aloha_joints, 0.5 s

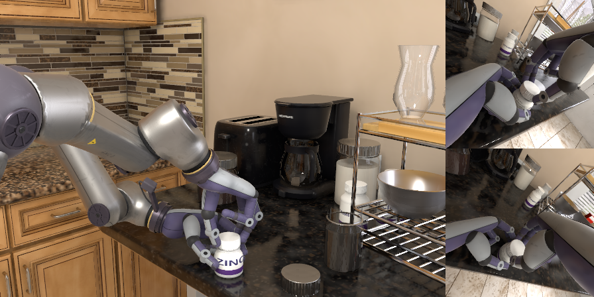R joints -38 37 94 -56 39 66, 572 39 73, 1 0 -100, 99 12 1, 34, tips 16 25 137, 25 76 138, 6 75 138, -11 28 71. L joints -9 31 127 -33 -39 70, 571 44 29, 16 -89 -42, -99 -17 -1, 46, tips 16 -20 137, 25 -82 138, 5 -83 138, -11 -28 71. Camera 253 -624 413, 41 88 -23, 91 -42 0
[-0.155, 0.547, 2.211, -0.573, -0.687, 1.218, 0.44, 0.016, -0.020, 0.137, 0.025, -0.082, 0.138, 0.005, -0.083, 0.138, -0.011, -0.028, 0.071, -0.658, 0.643, 1.639, -0.980, 0.688, 1.151, 0.33, 0.016, 0.025, 0.137, 0.025, 0.076, 0.138, 0.006, 0.075, 0.138, -0.011, 0.028, 0.071]

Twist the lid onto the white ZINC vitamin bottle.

[-0.151, 0.558, 2.202, -0.574, -0.690, 1.215, 0.30, 0.017, -0.050, 0.130, 0.024, -0.066, 0.134, 0.005, -0.069, 0.133, -0.011, -0.028, 0.071, -0.773, 0.918, 1.210, -0.916, 1.408, 1.867, 0.18, 0.021, 0.056, 0.127, 0.023, 0.058, 0.133, 0.005, 0.061, 0.132, -0.011, 0.028, 0.070]
